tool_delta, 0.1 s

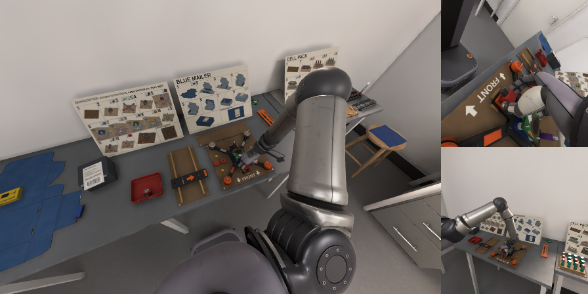R 123 627 321, 0 100 2, -92 0 -38, 23, tips 13 22 104, 19 58 105, 5 57 105, -9 36 47. Base. Head -22 55. Camera 665, 0 82 57, 100 0 0

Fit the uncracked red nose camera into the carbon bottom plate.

R500500500500500500485t500511497i499494498m500493497r500499501 B500500500
